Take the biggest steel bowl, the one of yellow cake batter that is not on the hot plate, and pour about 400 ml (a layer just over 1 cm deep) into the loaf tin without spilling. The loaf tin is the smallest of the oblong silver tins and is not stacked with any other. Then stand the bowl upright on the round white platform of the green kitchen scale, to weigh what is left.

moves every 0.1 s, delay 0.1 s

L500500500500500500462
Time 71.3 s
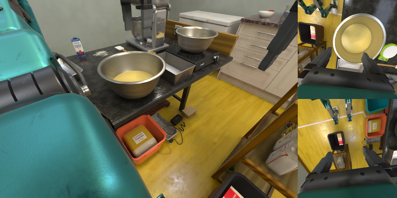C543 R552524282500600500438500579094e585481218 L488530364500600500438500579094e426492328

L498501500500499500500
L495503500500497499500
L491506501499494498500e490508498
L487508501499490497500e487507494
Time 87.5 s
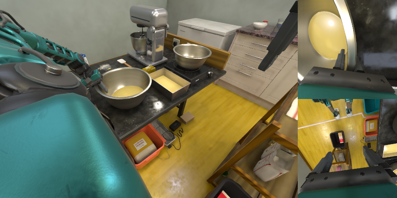C543 R552524282500600500438500579094e585481218 L435615385538592507411538473019e409518324

L501502499
hold
hold
hold
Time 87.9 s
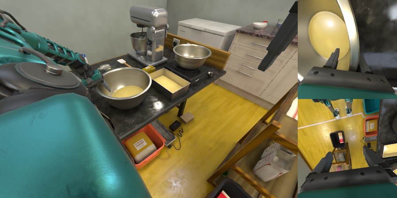C543 R552524282500600500438500579094e585481218 L436615385538592507412538473053e409518324

hold
hold
hold
L497494499
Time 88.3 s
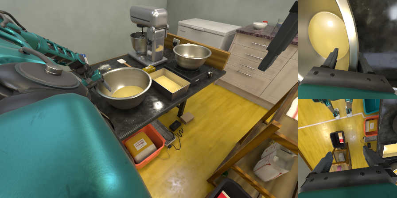C543 R552524282500600500438500579094e585481218 L435615385538592507412538473056e409518324

L494487499
L488476498
L484467497
L484458497e489485482
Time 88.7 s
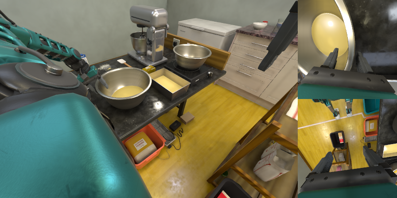C543 R552524282500600500438500579094e585481218 L431607385538592507412538473056e407515321

L489453498
L502455499501503501500
L518461500502507502500
L534473502503510503500
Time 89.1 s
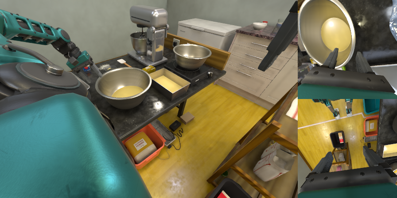C543 R552524282500600500438500579094e585481218 L430588384537593507410538477056e404508314

L544485503505513505500
L550492503506514505500
L551495503506514505500
L551497502506514505500
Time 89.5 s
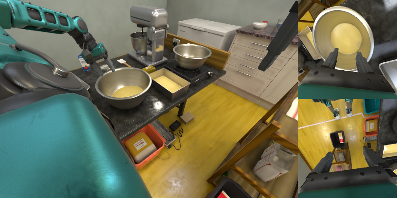C543 R552524282500600500438500579094e585481218 L449581385531595507405532497056e406504316

L551498502505514505500
L551499502505515504500
L551500503506515504500
L551500503506514505500
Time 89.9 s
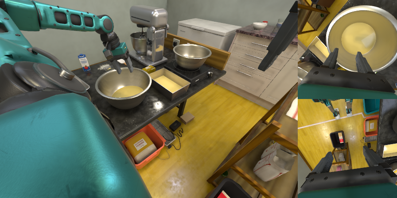C543 R552524282500600500438500579094e585481218 L472580386526596509405524521056e412509324

L552500503506514505500
L551501503506514505500
L551502503506514505482
L551503504506514504500
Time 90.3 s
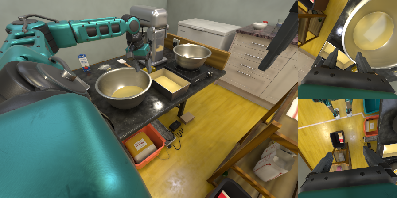C543 R552524282500600500438500579094e585481218 L495580387520597512411513543056e422527336

L551504504506514505500
L552505503506514505500
L552507503506514505500
L550510504506514505500
